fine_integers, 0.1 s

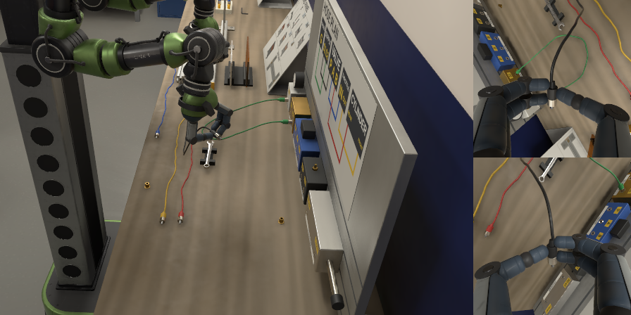R 364 -263 201, 33 27 -90, 67 60 43, 8, tips 0 -13 128, 12 11 130, -12 12 130. L 353 137 209, 35 -42 -84, -61 58 -54, 8, tips 0 14 129, 12 -12 130, -12 -12 131. Base. Camera 389 -1230 826, 3 81 -58, 100 0 5
36396,-26347,20145,11830,26322,5751,760,0,-1320,12807,1152,1108,12996,-1152,1193,13011,35293,13667,20882,-11049,26386,-8145,812,0,1354,12852,1152,-1158,13028,-1152,-1178,13058,0,0,0

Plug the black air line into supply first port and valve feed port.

39050,-19206,21243,9050,27101,7459,0,0,-776,12515,1152,617,12738,-1151,701,12717,39402,14210,20617,-8083,27522,-8055,0,0,942,12644,1151,-726,12810,-1152,-854,12919,3,2,0
